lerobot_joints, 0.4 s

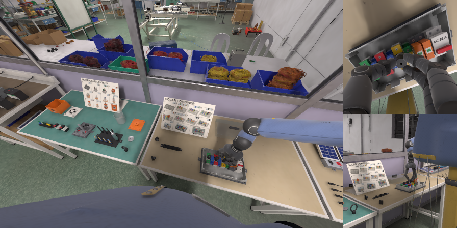R joints 83 53 -120 127 -64 -24 -81, 484 -284 92, -1 0 -100, -48 -88 1, 14, tips 0 -19 176, 15 17 178, -15 18 178. Torso joints 844. Base. Camera 131 11 906, 62 16 -77, 24 -97 -1
{"j1.pos": 83.0, "j2.pos": 52.8, "j3.pos": -119.7, "j4.pos": 127.4, "j5.pos": -63.6, "j6.pos": -23.9, "j7.pos": -81.3, "grip.pos": 9, "thumb_x.pos": 0.0, "thumb_y.pos": -19.0, "thumb_z.pos": 176.4, "index_x.pos": 15.2, "index_y.pos": 16.7, "index_z.pos": 178.0, "middle_x.pos": -15.2, "middle_y.pos": 18.1, "middle_z.pos": 178.4, "t1.pos": 844.2, "forward.pos": 0.0, "left.pos": 0.0, "turn_left.pos": 0.0}

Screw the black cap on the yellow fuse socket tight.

{"j1.pos": 81.4, "j2.pos": 53.5, "j3.pos": -117.7, "j4.pos": 127.3, "j5.pos": -64.7, "j6.pos": -24.2, "j7.pos": -38.0, "grip.pos": 0, "thumb_x.pos": 0.0, "thumb_y.pos": -8.3, "thumb_z.pos": 172.5, "index_x.pos": 15.2, "index_y.pos": 8.4, "index_z.pos": 174.8, "middle_x.pos": -15.2, "middle_y.pos": 7.9, "middle_z.pos": 175.2, "t1.pos": 844.1, "forward.pos": 0.0, "left.pos": 0.0, "turn_left.pos": 0.0}
